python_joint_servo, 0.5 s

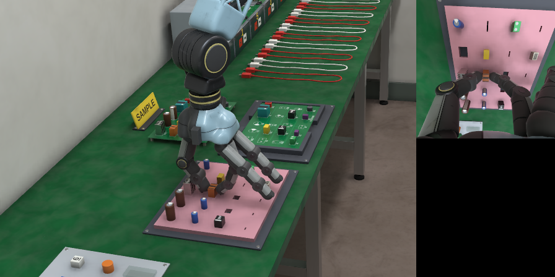R joints -4 45 39 113 -47 38 -118, 568 334 27, 1 0 -100, -98 -19 -1, 13, tips 0 -19 176, 30 125 157, 0 18 178, -30 125 157. Torso joints 474. Camera -110 1329 736, 50 -74 -45, -85 -52 -9
arm.servo_j([-0.061, 0.794, 0.672, 1.967, -0.820, 0.664, -2.067])
arm.gripper.move(0.013)
arm.move_thumb(0.000, -0.019, 0.176)
arm.move_index(0.030, 0.125, 0.157)
arm.move_middle(0.000, 0.018, 0.178)
arm.move_ring(-0.030, 0.125, 0.157)
torso.move(0.474)

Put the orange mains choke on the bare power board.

arm.gripper.move(0.000)
arm.move_thumb(0.000, -0.016, 0.176)
arm.move_index(0.030, 0.118, 0.163)
arm.move_middle(0.000, 0.012, 0.176)
arm.move_ring(-0.030, 0.117, 0.163)
